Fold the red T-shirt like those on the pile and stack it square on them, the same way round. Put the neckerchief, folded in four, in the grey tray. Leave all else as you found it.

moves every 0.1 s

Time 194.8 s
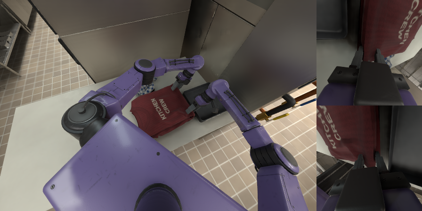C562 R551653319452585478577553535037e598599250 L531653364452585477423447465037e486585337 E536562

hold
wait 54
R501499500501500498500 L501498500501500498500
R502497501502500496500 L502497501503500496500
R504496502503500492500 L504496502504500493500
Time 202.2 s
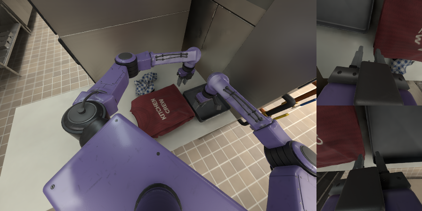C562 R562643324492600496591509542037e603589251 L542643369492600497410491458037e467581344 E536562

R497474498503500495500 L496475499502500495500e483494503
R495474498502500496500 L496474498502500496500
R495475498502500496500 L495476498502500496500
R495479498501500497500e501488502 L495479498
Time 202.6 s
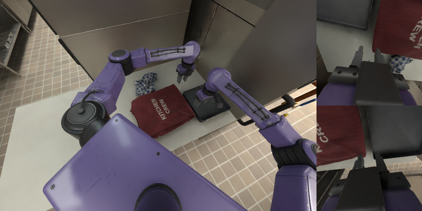C562 R561635324498600499591502542037e605583252 L540635368497600499409497458037e461579345 E536562

R496484498501500498500e501492501 L496484498501500498500
R497490499e500496501 L497490499
Re500499500
L500499500
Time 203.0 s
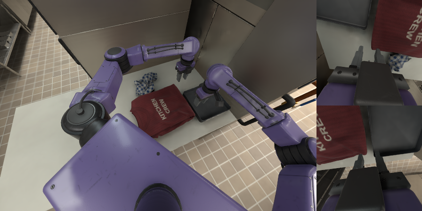C562 R560630323500600500591500542037e605580252 L539630368499600500409499458037e459577346 E536562

hold
hold
L495500509500496500494
L489500520500491499500
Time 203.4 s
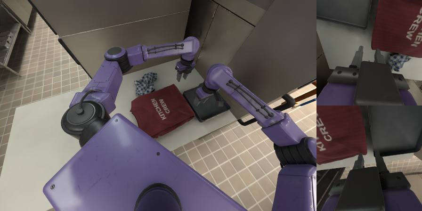C562 R560630323500600500591500542037e604581252 L539630368499600500409499458037e459577346 E536562

L481501535500484499500
R500500500 L476502543500480499500e493501501
L473504547500478500500
L472505546500477500500
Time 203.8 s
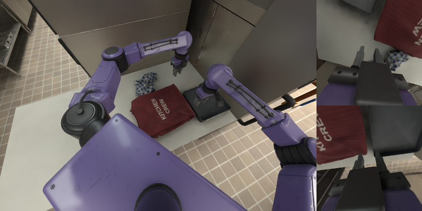C562 R560630323500600500591500542037e605581252 L532631381500600500420500439031e456576346 E536562

L473505543500477500500
L474505539501476500500
L474506536501477500500e499502500
L473507534501477500500e499503500
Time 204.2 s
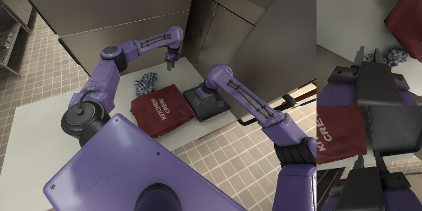C562 R560630323500600500591500542037e605581252 L523633396500600500441500420031e455576346 E536562

L473508531500477500500e499504499
L472509529500477500500
L472511527501477500500
L472513525501477500500
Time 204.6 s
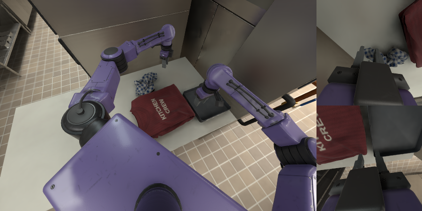C562 R560630323500600500591500542037e605581252 L513636406500600500465500406031e455577346 E536562

L472516522501477500500
L473519519500477500500
L475525516500479500500
L478529513500482500500
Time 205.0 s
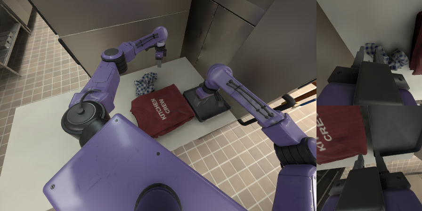C562 R560630323500600500591500542037e605581252 L505641413500600500489500401031e455578345 E536562

L483531508500487500500
L487528505501491500500
L493518502501495500500e500511499
L496509501
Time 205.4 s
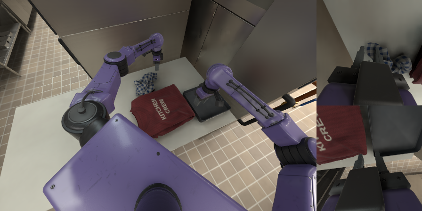C562 R560630323500600500591500542037e605581252 L499652416500600500505500400031e456582345 E536562

hold
hold
hold
L500508498
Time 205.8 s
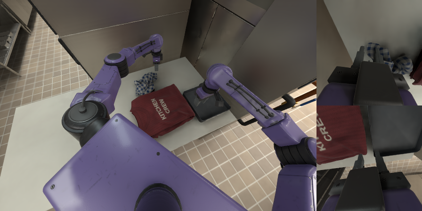C562 R560630323500600500591500542037e605581252 L498653416500600500505500400031e456583345 E536562

L499517496
L498525495
L497526495
L497526495
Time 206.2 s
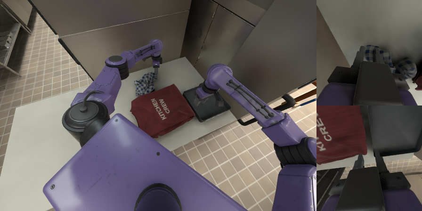C562 R560630323500600500591500542037e605581252 L498661414500600500505500400031e456586344 E536562

L497524496500500501500
L498517497
hold
hold
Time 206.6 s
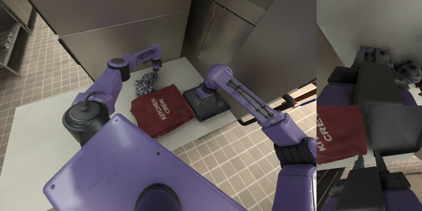C562 R560630323500600500591500542037e604581252 L497666413499600500505500400031e457588344 E536562

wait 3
L500501500
L500502500
L500504499
L500504499
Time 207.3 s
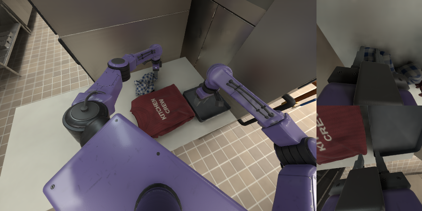C562 R560630323500600500591500542037e605581252 L497667413499600500505500400031e457588343 E536562

L500504500
L499504500
hold
hold
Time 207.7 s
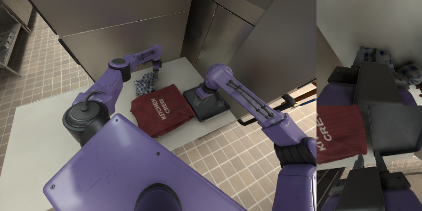C562 R560630323500600500591500542037e604581253 L497667414500600500505500400031e457589344 E536562

L500503500
hold
hold
L500504500
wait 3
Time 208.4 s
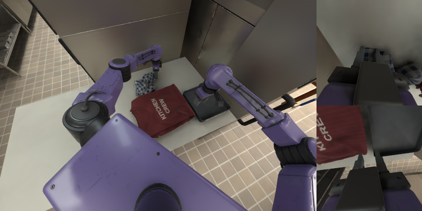C562 R560630323500600500591500542037e605581253 L497667414500600500505500400031e458589344 E536562

L499503500500500500497
hold
L499504500500500500497
hold
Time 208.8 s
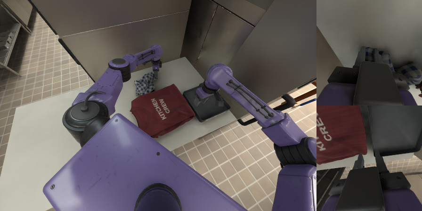C562 R560630323500600500591500542037e605581252 L497667414500600500506500400025e457589344 E536562

L500504500500500500497
hold
L500503501500500500497
hold
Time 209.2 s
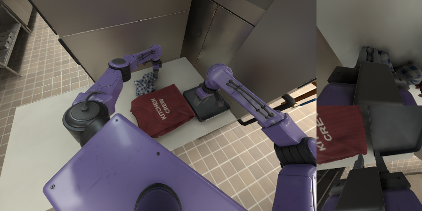C562 R560630323500600500591500542037e605581253 L497667414500600500506500400020e458589344 E536562

L499504501500501500497
hold
L499504500500500500497
hold
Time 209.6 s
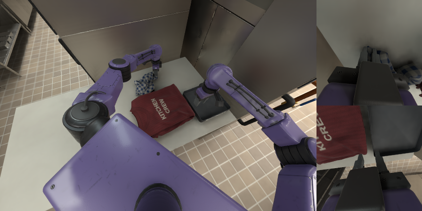C562 R560630323500600500591500542037e605581253 L497667414500600500505500400015e458589344 E536562

L500503500500500500497
hold
L500504500500500501497
hold
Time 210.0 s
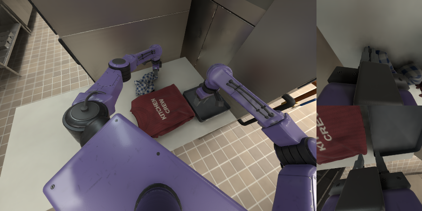C562 R560630323500600500591500542037e605581252 L497667414500600500505500400008e458589344 E536562

L499504500500500501497
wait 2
L499503500
hold
L499504500500500500500
hold
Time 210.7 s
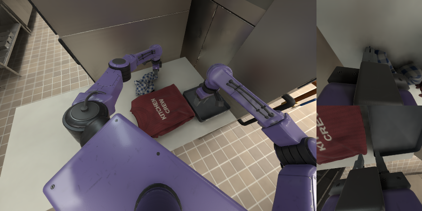C562 R560630323500600500591500542037e605581252 L497667414500600500505500400002e458588344 E536562

L499503500
hold
hold
L499504500
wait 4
L499503500
hold
hold
L498493500500500500497
